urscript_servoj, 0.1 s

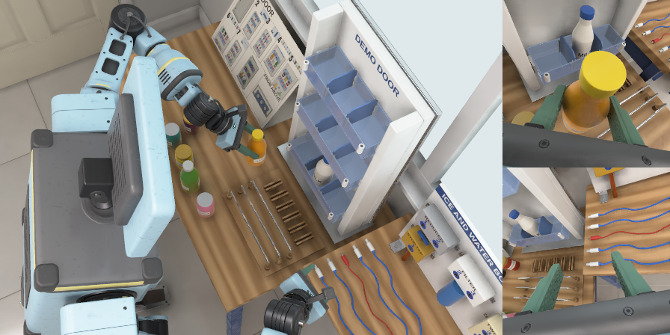R joints 98 60 -79 121 65 -49 44, 533 -176 307, 58 47 -66, 47 -86 -21, 65. L joints 98 77 -97 138 33 -46 59, 459 251 242, 70 -31 -64, -41 -91 -1, 54. Torso joints 461. Base. Camera 253 -499 1712, 11 42 -90, 98 -18 4
servoj([1.7156, 1.0465, -1.3793, 2.1114, 1.1294, -0.8607, 0.7748]) # right
rq_move(104) # right
servoj([1.7156, 1.3375, -1.6847, 2.4044, 0.5685, -0.7995, 1.0358]) # left
rq_move(129) # left
set_torso([0.461])
set_base([0.000, 0.000, 0.0000])

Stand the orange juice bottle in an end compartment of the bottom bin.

servoj([1.7120, 1.0467, -1.3810, 2.1100, 1.1284, -0.8573, 0.7737]) # right
servoj([1.7051, 1.2097, -1.6787, 2.3773, 0.4553, -0.9998, 1.2714]) # left
rq_move(152) # left
set_base([0.000, 0.000, 0.0001])
